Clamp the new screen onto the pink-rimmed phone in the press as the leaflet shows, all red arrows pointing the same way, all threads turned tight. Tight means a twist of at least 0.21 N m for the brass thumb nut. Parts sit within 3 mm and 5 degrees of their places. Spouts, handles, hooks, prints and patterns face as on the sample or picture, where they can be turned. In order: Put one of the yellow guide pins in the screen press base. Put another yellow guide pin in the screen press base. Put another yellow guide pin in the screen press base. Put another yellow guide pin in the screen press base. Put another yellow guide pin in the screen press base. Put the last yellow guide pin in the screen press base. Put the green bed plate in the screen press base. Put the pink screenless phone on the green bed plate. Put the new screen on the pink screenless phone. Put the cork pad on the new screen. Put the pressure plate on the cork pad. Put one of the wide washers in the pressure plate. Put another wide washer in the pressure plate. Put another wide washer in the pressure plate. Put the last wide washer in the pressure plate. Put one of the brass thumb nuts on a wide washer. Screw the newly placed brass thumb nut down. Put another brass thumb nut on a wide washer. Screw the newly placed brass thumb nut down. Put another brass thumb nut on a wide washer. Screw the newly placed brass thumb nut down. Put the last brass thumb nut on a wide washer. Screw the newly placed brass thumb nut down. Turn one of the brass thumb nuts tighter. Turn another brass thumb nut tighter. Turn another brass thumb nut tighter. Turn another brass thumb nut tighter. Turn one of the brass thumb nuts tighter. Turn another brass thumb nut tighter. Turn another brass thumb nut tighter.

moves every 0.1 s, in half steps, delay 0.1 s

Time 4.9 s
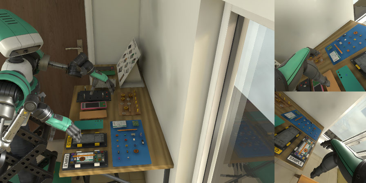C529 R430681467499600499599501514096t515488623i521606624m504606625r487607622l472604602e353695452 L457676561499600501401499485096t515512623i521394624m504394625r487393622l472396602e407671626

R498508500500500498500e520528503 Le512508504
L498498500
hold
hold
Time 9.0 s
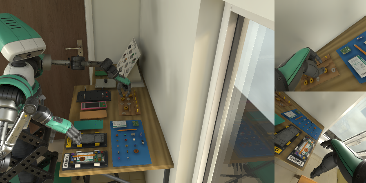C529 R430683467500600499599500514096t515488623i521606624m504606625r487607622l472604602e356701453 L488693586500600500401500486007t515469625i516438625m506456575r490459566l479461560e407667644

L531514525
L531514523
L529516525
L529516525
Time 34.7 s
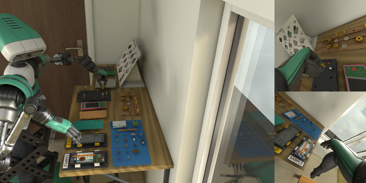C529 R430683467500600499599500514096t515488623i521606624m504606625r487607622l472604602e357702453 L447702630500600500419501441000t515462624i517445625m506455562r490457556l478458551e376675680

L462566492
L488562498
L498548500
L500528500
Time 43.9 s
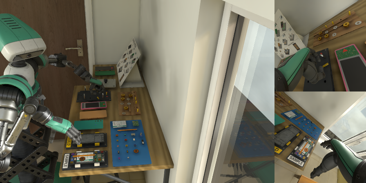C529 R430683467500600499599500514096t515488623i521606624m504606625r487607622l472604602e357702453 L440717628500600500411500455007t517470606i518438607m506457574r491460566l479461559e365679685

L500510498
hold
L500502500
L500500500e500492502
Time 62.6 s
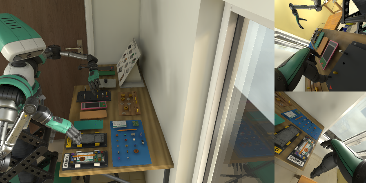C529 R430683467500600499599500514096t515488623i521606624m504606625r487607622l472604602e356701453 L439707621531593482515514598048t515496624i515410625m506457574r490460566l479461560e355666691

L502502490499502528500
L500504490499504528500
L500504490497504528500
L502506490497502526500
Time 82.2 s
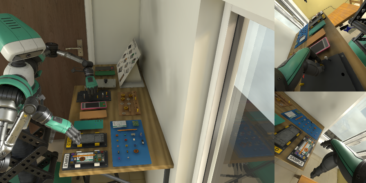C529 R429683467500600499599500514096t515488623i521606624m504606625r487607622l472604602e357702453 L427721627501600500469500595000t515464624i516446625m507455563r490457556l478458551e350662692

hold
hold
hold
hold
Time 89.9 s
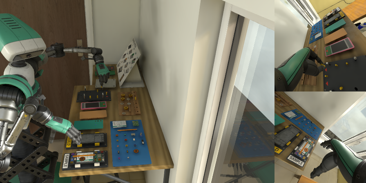C529 R430683467500600499599500514096t515488623i521606624m504606625r487607622l472604602e357702453 L444699634501600501457500590000t515463624i517445626m506455563r490458557l478458551e362661689

L409518560500536502500
L415536559500536502500
L436556545500528502500
L467570525500516502500
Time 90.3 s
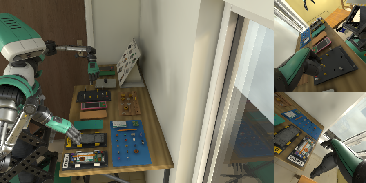C529 R430683467500600499599500514096t515488623i521606624m504606625r487607622l472604602e357702453 L427704646501600500481500598000t515463624i517445626m506455563r490458557l478458551e346659693

L490566508t503489497r499499499
L498550502
L500530500
hold
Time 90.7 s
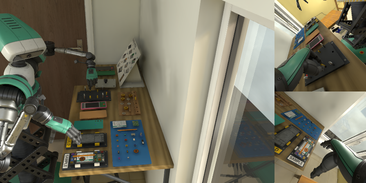C529 R430683467500600499599500514096t515488623i521606624m504606625r487607622l472604602e357702453 L424716648500600500485500599000t515463624i517445626m506455563r490457556l478458551e343660693

hold
hold
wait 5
L500502502
L500504502
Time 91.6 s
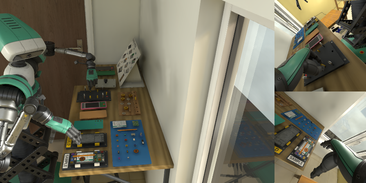C529 R430683467500600499599500514096t515488623i521606624m504606625r487607622l472604602e357702453 L424717648500600500485500599000t516463624i517445626m506455563r489457556l478458551e343660693

L502508500
L502510498
L500510500
L498510502
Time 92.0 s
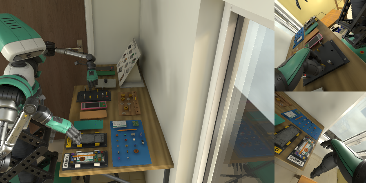C529 R430683467500600499599500514096t515488623i521606624m504606625r487607622l472604602e357702453 L424719648500600500485500599000t516463624i517445626m506455563r489457556l478458551e344661693

L498514502
L500516502
L500516502
L500518500
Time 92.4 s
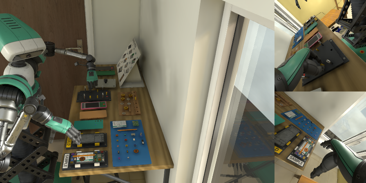C529 R430683467500600499599500514096t515488623i521606624m504606625r487607622l472604602e357702453 L424720648500600500485500599000t516463624i517445626m506455563r489457556l478458551e344661693

L498518500
L500500502
hold
hold
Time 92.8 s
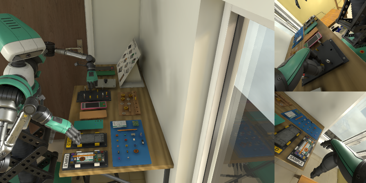C529 R430683467500600499599500514096t515488623i521606624m504606625r487607622l472604602e357702453 L424720648500600500485500599000t516463624i517445626m506455563r489457556l478458551e344661693

L500502500
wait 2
Lt501490497i501509497
L500504502t500496499i500504499
L500502502t500501500i500499500
L500498502
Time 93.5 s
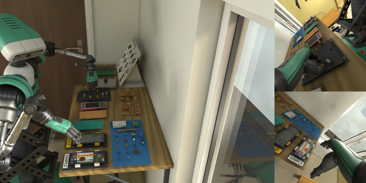C529 R430683467500600499599500514096t515488623i521606624m504606625r487607622l472604602e357702453 L424721648500600500485500599000t515463625i516444626m506455563r489457556l478458551e344661693

L500482500t500502500i500499500
L502462500t500502500i500498500
L508438498500492500500t500505500i499495500m500500501r500500501
L520426493500484500500i499494500m500499503r500501502l500500503
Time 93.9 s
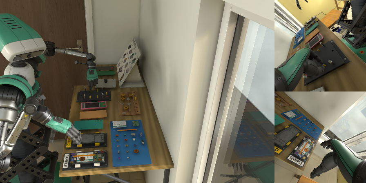C529 R430683467500600499599500514096t515488623i521606624m504606625r487607622l472604602e357702453 L425715648500600500485500599002t515465625i516443626m507455563r489457556l478458551e344661693

L551436484500476500500m500501506r500502506l501502505
L583458477500470502500m500503506r500501504l501503504
L601478476500466502500m500502506r501503504l501502504
L605490474500466500500m500500505r501502503l500501504
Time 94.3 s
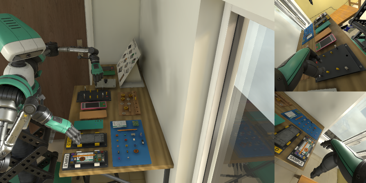C529 R430683467500600499599500514096t515488623i521606624m504606625r487607622l472604602e357702453 L437704645499600500467499594007t515469625i515437626m507457569r490459561l479461556e350661692

L605496472500466498500r500501503l500500503e577508477
L605498472500466498500e579504471
L605500472500466498500m500500501r500500502e577502467
L607502472500466498500r500499502
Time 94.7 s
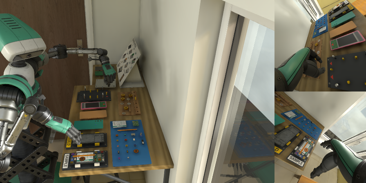C529 R430683467500600499599500514096t515488623i521606624m504606625r487607622l472604602e357702453 L459703639498600500445499583008t515469625i515437626m507456573r490461564l478461559e367663687

L607502472500466498500
L607502472500466498500
L605502474500466498500
L605504474502466498500
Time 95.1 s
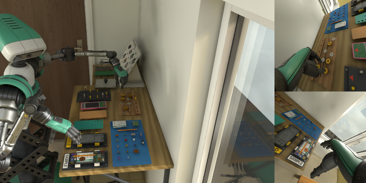C529 R430683467500600499599500514096t515488623i521606624m504606625r487607622l472604602e357702452 L481703633498600499426499568008t515469625i515437626m507456574r490460566l478461559e384664677

L605512474502466498500e571490425
L599524474502468498500e565490419
L573540483502476496500
L540554492502484496500
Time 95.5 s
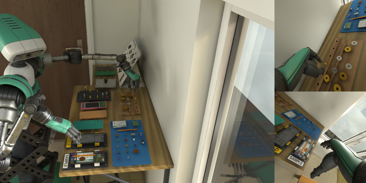C529 R430683467500600499599500514096t515488623i521606624m504606625r487607622l472604602e357702453 L502706627498600500413499549008t515469625i515437626m507456574r490460566l478461559e399662662

L516554499
L504538502
L500518500
L500506500500500500500
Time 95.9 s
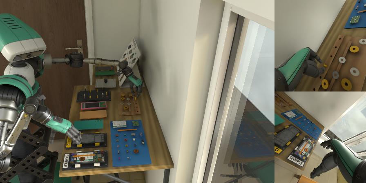C529 R430683467500600499599500514096t515488623i521606624m504606625r487607622l472604602e357702453 L505716627500600500411499545008t515469625i515437626m507456574r490460566l478461559e402666656

hold
hold
hold
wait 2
L500508500
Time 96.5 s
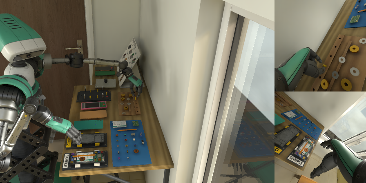C529 R430683467500600499599500514096t515488623i521606624m504606625r487607622l472604602e357702453 L505716627499600500411499545008t515469625i515437626m507456574r490460566l478461559e402666656

L500516498
L500520498
L500516500
hold
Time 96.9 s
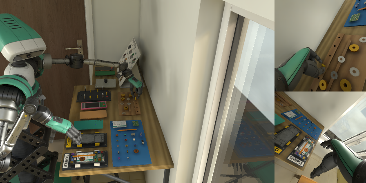C529 R430683467500600499599500514096t515488623i521606624m504606625r487607622l472604602e357702453 L505719627499600500411499545008t515469625i515437626m507456574r490460566l478461559e402667655

hold
Lt499497500i500505500
Lt500494500i501507500
Li501507500
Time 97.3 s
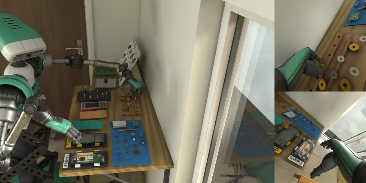C529 R430683467500600499599500514096t515488623i521606624m504606625r487607622l472604602e357702453 L505720627499600500411499545005t515468625i515439626m507456574r490460566l478461559e402668655

Lt500494500i501507500
Lt500495500i501507499
Lt500497499i501505498
Lt501493497i501508497m500500499r500500498l501500499
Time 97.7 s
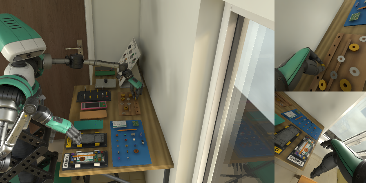C529 R430683467500600499599500514096t515488623i521606624m504606625r487607622l472604602e357702453 L505719627500600500411499545000t515464625i516445627m507456574r490460566l478461559e402668655

Lt501489496i501510496m500500497r500500497l501500497
Lt501489496
Lt501489496i502511496m500500497r500500497
Lm500500497r500500497l501500498
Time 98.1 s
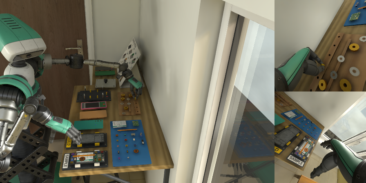C529 R430683467500600499599500514096t515488623i521606624m504606625r487607622l472604602e357702453 L505720627499600500411499545000t515463624i516445626m507456571r490460563l479461557e402668655

Lm500500497l501499498
Lm500500497r500500497l500499498
L498496500
L498480500t502490497m500500497r500499497l500500498
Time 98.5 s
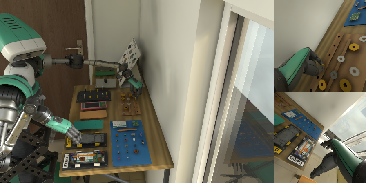C529 R430683467500600499599500514096t515488623i521606624m504606625r487607622l472604602e357702453 L505720627499600500411499545000t515463624i516445626m507456568r490460560l479460554e402668655

L498458500
L494432500500508500500m500500497r500499498l500499498
L482418499500516500500
L450426504500526500500m500499498r499499499e472472547
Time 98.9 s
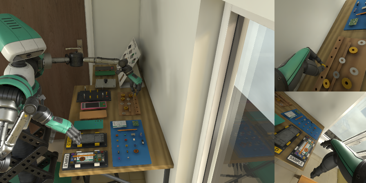C529 R430683467500600499599500514096t515488623i521606624m504606625r487607622l472604602e357702453 L504709627500600500412500548000t515463624i516446626m507456565r490459557l479459552e402665656

L416446508500532500500
L393468512500536500500t502488496i502512495r499499499l500499499
L387484511500536500500r500499499
L386496509500536502500i502512496
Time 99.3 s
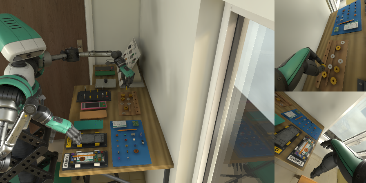C529 R430683467500600499599500514096t515488623i521606624m504606625r487607622l472604602e357702453 L487700628501600501425500566000t515463624i516446625m507455563r490458557l478458551e393662669

L386500509500538502500r500499499e426504557
L384502509500538502500e426500551
L384502509500538504500e424500545
L384502509500538504500e424500539
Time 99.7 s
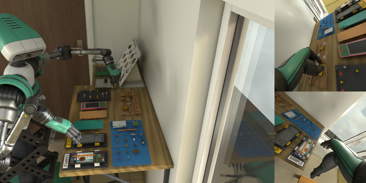C529 R430683467500600499599500514096t515488623i521606624m504606625r487607622l472604602e357701453 L463699631501600501445499584000t515463624i516446626m507455563r490457556l478458551e377663682

L386500509498538502500e425494533
L386502509498536502500
L386502509500536502500
L386504509500538502500
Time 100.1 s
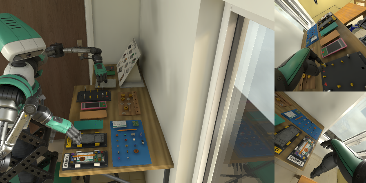C529 R430683467500600499599500514096t515488623i521606624m504606625r487607622l472604602e356701453 L440699633501600501469500595000t515463624i516446626m507455563r490457556l478458551e361662689

L386510509500538504500
L392526509500536504500
L404542508500534502500
L438560505500524502500
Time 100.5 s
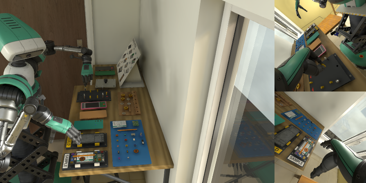C529 R430683467500600499599500514096t515488623i521606624m504606625r487607622l472604602e356701453 L417703635501600501495499600000t515463624i516446626m507455563r490457556l478458551e344659693

L472570503
L492562500
L500540500
L500520500
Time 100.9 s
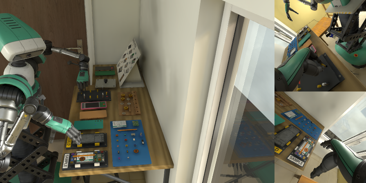C529 R430683467500600499599500514096t515488623i521606624m504606625r487607622l472604602e356701453 L411715635500600500502500600000t515463624i516446626m507455563r490457556l478458551e339658693

hold
hold
hold
hold
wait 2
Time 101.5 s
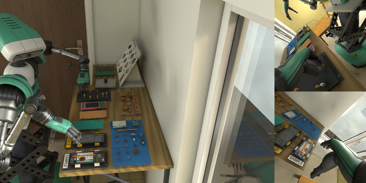C529 R430683467500600499599500514096t515488623i521606624m504606625r487607622l472604602e356701453 L411717635500600501502499600000t515463624i516446626m507455563r490457556l478458551e339659693

L500500500
L500504498
L500506496
L500508496
L502510498
L502510500
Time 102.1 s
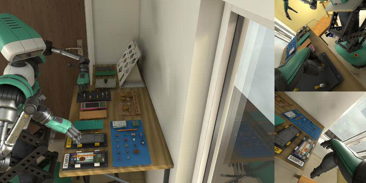C529 R430683467500600499599500514096t515488623i521606624m504606625r487607622l472604602e356701453 L411718635500600501502499600000t515463624i516446626m507455563r490457556l478458551e339659693

L500512502
L500514504
L500516504
L500516502
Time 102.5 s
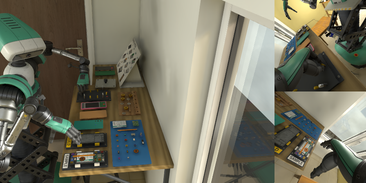C529 R430683467500600499599500514096t515488623i521606624m504606625r487607622l472604602e356701453 L411720635500600500502500600000t515463624i517446626m507455563r490457556l478458551e340660693

L500518502
L500500500
L500500502
hold
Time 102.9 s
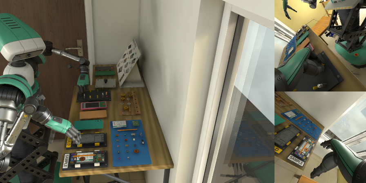C529 R430683467500600499599500514096t515488623i521606624m504606625r487607622l472604602e356701453 L411720635500600500502500600000t515463624i517446626m507455563r490457556l478458551e340660693

Lt501488496i502512495
hold
hold
L500502502500502500500t501490497i502510496
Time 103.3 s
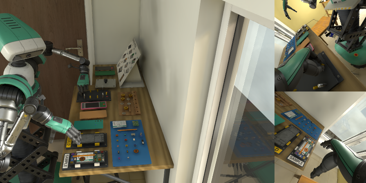C529 R430683467500600499599500514096t515488623i521606624m504606625r487607622l472604602e356701453 L411720635500600500502500600000t515463624i517446626m507455563r490457556l478458551e340660693

L500502504t500496499i500504499
Lt500501500i499500500
L500496502i500499500
L500482502t500502500i500499500
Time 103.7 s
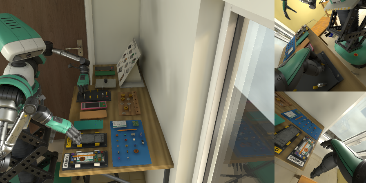C529 R430683467500600499599500514096t515488623i521606624m504606625r487607622l472604602e356701453 L411721635500600500503500600000t515464624i516444626m507455563r490457556l478458551e340660693

L500464502t500503500i500498500
L500448500t500505500i499496499m500500501r500500501
L500440498i499493499m500499504r500501502l500500503
L500448500i499494499m500500505r500502506l501502505
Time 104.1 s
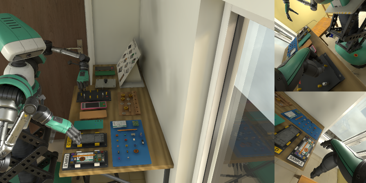C529 R430683467500600499599500514096t515488623i521606624m504606625r487607622l472604602e356701453 L411712636500600500503500600004t515467624i516442625m507455564r490457556l478458551e339659693

L500460500i500497500m500503506r500501504l501503506
L500478500m499502506r500501506l500501503
Lr500501505l500500502
Lm500499503l500500502
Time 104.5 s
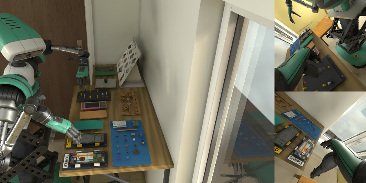C529 R430683467500600499599500514096t515488623i521606624m504606625r487607622l472604602e356701453 L411705636500600501503499600007t515469624i516437625m506457571r490459562l478460556e339657693

Lm500500502r500500502
Lm500500502r500500501
Ll501500501
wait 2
Lt500501501i499498501m500500501
Lt500510502i500487502m499499509
Lt499525502i501476502m498485534l500501501
